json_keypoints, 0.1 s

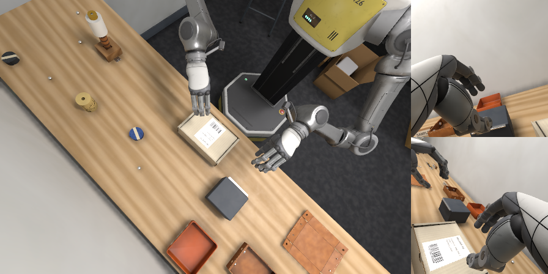R 649 -92 192, 14 39 -91, 68 64 37, 48, tips 13 19 134, 25 82 136, 6 83 135, -11 83 132. L 652 168 190, 67 -18 -72, -74 -19 -64, 48, tips 13 -18 134, 25 -83 135, 7 -83 135, -11 -84 132. Base. Camera 923 58 825, -29 -10 -95, -69 71 14
{"right": {"points": [632.8, -138.5, 301.1, 626.6, -113.8, 179.1, 672.2, -70.8, 204.2], "thumb": [13.3, 18.6, 134.3], "index": [24.7, 82.3, 135.8], "middle": [6.3, 82.5, 135.4], "ring": [-11.2, 83.3, 131.6]}, "left": {"points": [571.9, 189.9, 276.2, 626.9, 161.4, 167.9, 677.5, 174.6, 211.7], "thumb": [13.3, -18.3, 133.9], "index": [25.0, -82.5, 135.4], "middle": [6.5, -82.8, 135.1], "ring": [-11.3, -83.5, 131.7]}, "base": [0.0, 0.0, 0.000]}

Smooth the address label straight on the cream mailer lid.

{"right": {"points": [633.1, -138.8, 300.9, 626.7, -114.5, 178.7, 672.5, -71.2, 203.8], "thumb": [13.4, 18.4, 134.3], "index": [24.6, 82.4, 135.7], "middle": [6.2, 82.0, 135.3], "ring": [-11.1, 83.4, 131.6]}, "left": {"points": [571.4, 190.8, 276.6, 627.0, 162.8, 168.7, 677.0, 175.9, 212.0], "thumb": [12.8, -18.5, 133.8], "index": [25.0, -82.6, 135.4], "middle": [6.5, -82.9, 135.1], "ring": [-11.3, -83.6, 131.6]}, "base": [0.1, 0.0, 0.000]}
